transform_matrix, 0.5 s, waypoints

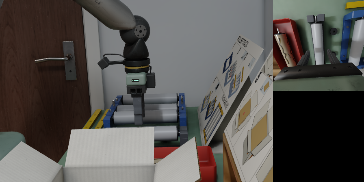R 486 82 99, 0 0 -100, 1 100 0, 60. Camera 575 -984 400, -9 97 -21, 100 7 -6
matrix: -1.000 0.015 -0.003 0.486 0.015 1.000 -0.005 0.082 0.003 -0.005 -1.000 0.099; gripper: 0.060

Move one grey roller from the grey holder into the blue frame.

matrix: -1.000 0.015 -0.003 0.487 0.015 1.000 -0.001 0.082 0.003 -0.001 -1.000 0.049
